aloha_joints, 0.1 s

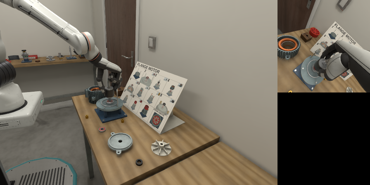R joints 19 4 121 36 42 -90, 574 -59 162, 1 0 -100, 90 44 1, 45, tips 22 33 176, 34 99 178, 9 100 178, -14 61 80, -31 59 72. Torso joints 504. Base. Camera 459 -889 512, 30 86 -41, 95 -32 3
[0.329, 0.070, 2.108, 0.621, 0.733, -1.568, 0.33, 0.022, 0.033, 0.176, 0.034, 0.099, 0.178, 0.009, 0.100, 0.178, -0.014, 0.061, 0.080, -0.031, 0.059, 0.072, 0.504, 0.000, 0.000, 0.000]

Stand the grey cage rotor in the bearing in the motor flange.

[0.329, 0.071, 2.112, 0.631, 0.727, -1.577, 0.23, 0.025, 0.069, 0.165, 0.032, 0.080, 0.173, 0.008, 0.081, 0.172, -0.015, 0.061, 0.080, -0.030, 0.059, 0.073, 0.504, 0.000, 0.000, 0.000]
